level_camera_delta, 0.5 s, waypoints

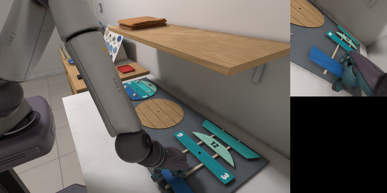R 53 476 319, 0 100 0, 87 0 49, 31, tips 15 15 107, 16 79 108, 6 43 75, -10 40 67, -21 39 60. Base. Camera 492, -2 52 86, 100 4 0

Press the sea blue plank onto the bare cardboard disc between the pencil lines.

R500505500500499500496t501504499i501495499m500501500r500500500l500500500 B500501500
